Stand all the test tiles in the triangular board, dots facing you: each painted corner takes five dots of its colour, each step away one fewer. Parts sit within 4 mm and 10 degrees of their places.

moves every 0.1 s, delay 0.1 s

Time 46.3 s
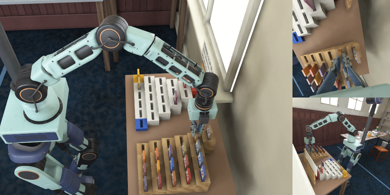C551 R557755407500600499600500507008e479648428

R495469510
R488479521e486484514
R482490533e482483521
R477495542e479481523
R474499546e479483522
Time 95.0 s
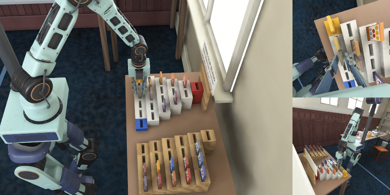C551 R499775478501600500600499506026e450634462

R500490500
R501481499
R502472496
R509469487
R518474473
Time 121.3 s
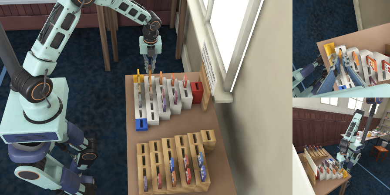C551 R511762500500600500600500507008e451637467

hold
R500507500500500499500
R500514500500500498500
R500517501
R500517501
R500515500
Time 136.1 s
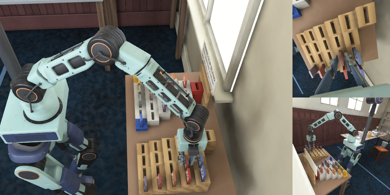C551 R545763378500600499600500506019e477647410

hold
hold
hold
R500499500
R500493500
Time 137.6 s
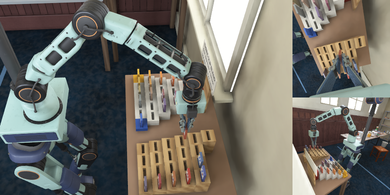C551 R543738410500600499600500506008e465633426

R497491553e491494521
R498491554501499500500e492496520
R498492554e493498520
R498493555
R497494556
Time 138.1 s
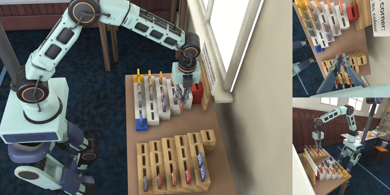C551 R542734437500600499600500507008e460631437

R497496555
R498498554
R498502554
R498508550
R499517539501500500500
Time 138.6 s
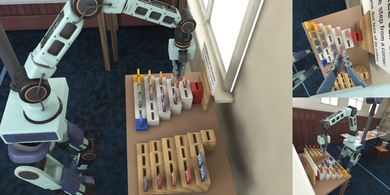C551 R540736469500600499600500507008e460634448

R499526526e507512516
R500533511
R499536503
R500529499
R500519499
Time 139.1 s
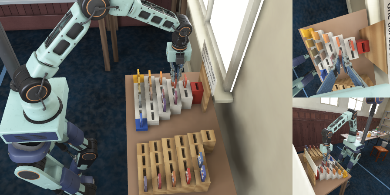C551 R540751473500600500600500507008e464640453

R500509500
R500504500
hold
hold
hold
R499506501
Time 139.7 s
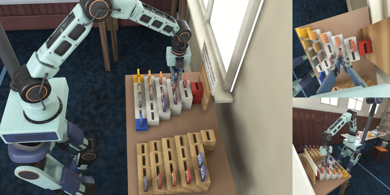C551 R540754473500600500600500507008e465641454

R499514501
R500518500
R501517500
R500514500
R500511500
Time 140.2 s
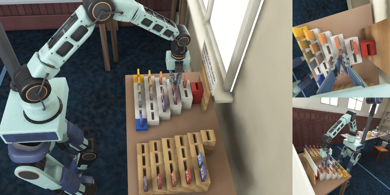C551 R540761474500600500600500507008e468645455

R500505500
hold
hold
R500502500499500500518
hold
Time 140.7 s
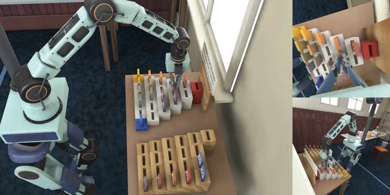C551 R540763474500600499600500507010e468645455

hold
hold
hold
hold
R500496500
R500490500
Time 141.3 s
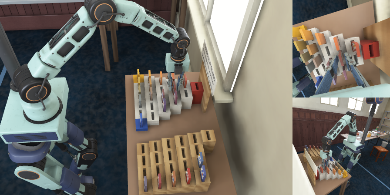C551 R540763474500600499600500507026e468645455

R500482499
R500472497
R502471488
R505476472e495489487
R508483459e499492482
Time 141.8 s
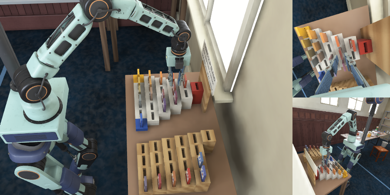C551 R540751470501600499600500507026e464639451

R509487452e502493478
R509490449e504495477
R510492448e505497478
R510493448500500500500e506499478
R510494449e507500478
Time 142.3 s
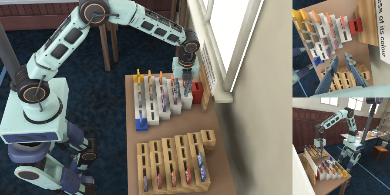C551 R546745443500600499600500507026e467637439

R510495449e507502478
R510495448500500500500e508504478
R509496448
R510496448
R510497448
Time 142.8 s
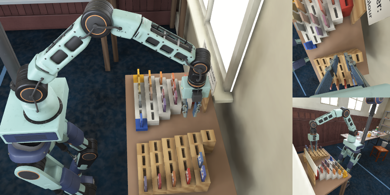C551 R551742415500600500600500507026e471639426

R510498449
R510499449
R509502448
R508506455
R507512464
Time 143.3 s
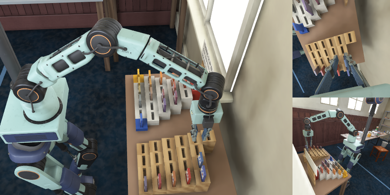C551 R557742387499600500600501507026e478647412

R505515477
R502515490
R501510499
R500505501
R500502500
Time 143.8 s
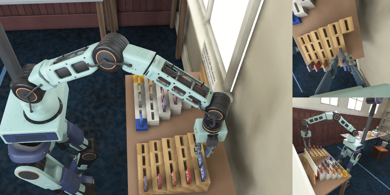C551 R559749379500600500600500507026e480652408

hold
hold
R500507500e502503504
R500514500
R500520501
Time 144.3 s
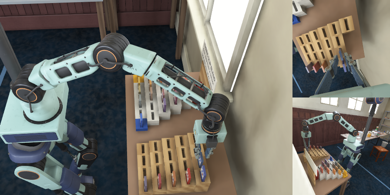C551 R559752379500600500600500507026e481653409

R500522500
R500516500
R500509500
hold
hold
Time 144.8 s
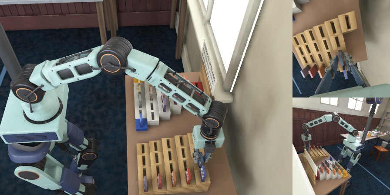C551 R558759379500600500600500507026e483656409

hold
R500500500499500500474
hold
hold
hold
hold
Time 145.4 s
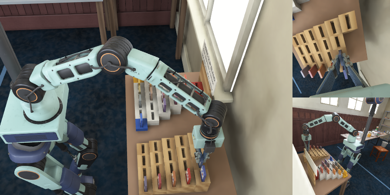C551 R559759379500600499600500507008e483656409

hold
R500496500
R500490500
R500479500
R500468500
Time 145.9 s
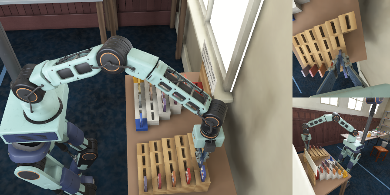C551 R558755379500600499600500507008e482654409

R497464505
R489470513
R481479525
R473487535
R468493541
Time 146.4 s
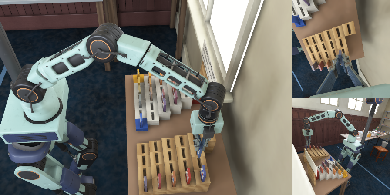C551 R553741386500600499600500507008e472640415

R466497542e474472524
R466499543501500501500e474476523
R467500543
R467501542
R467503541
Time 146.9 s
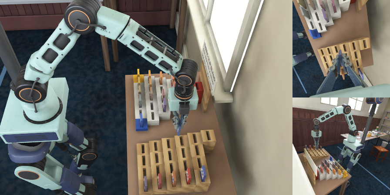C551 R534740409501600499600499507008e457626427

R467504542
R467504542
R467505541
R466507542
R468509541
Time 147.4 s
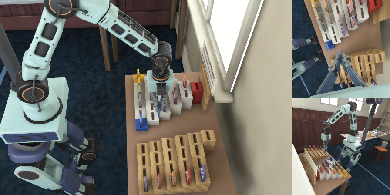C551 R516743432500600499600500506008e444619433

R469512540
R473518534
R480525525
R488531515e512508514
R496533505e519512513
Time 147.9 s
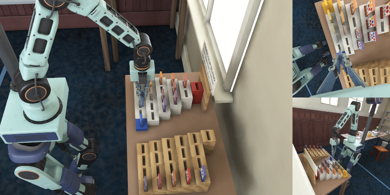C551 R501753450500600499600500507008e442620439

R500529501501500500500
R500521499
R500513499
R500506500
R500502500
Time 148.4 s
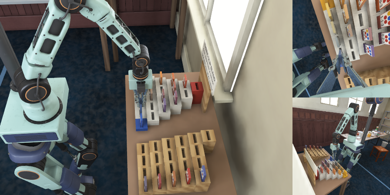C551 R501765450500600500600500506008e449624442

hold
hold
hold
R500506500
R499513500499500500500
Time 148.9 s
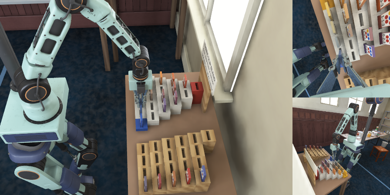C551 R501767450500600500600500507008e450625442

R500517500
R500517500
R500514500
R500511500
R500506500
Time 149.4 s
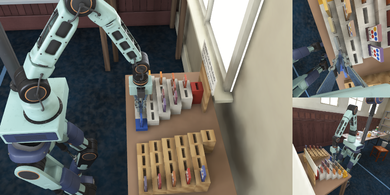C551 R501775450500600499600500507008e456629444

hold
hold
R500500500500501500518
hold
R500500500500500500500
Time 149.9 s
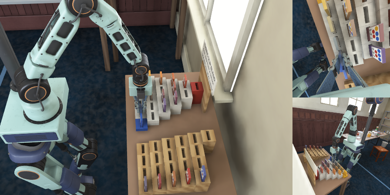C551 R501775450500600499600500506022e456629444

hold
R500499500
R500493500
R500486500
R500476498
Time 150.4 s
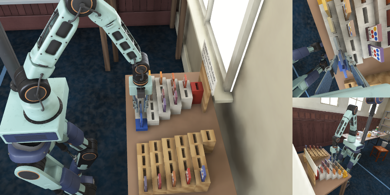C551 R501772450500600499600500506026e454628444

R500470493
R501475478
R502482463
R503487452e494493479
R502491448e497495480
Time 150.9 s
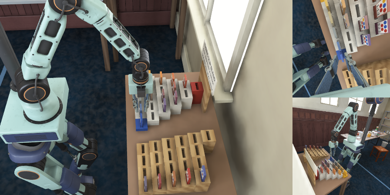C551 R502760435500600500600500506026e447621434

R502494447
R503495446
R503495445
R502496446500500500500
R502497446
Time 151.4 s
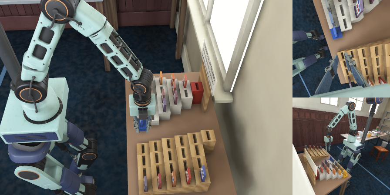C551 R503757406500600500600500506026e448620422

R503498446
R503499446
R503500447e510508481
R503502446e512510480
R503505448e512511477
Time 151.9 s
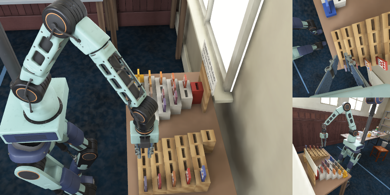C551 R505757376500600500600500506026e453624410

R502510456e513513477
R501515467e512513481
R501516482e510511488
R501514494e508507494
R501509500e505504498
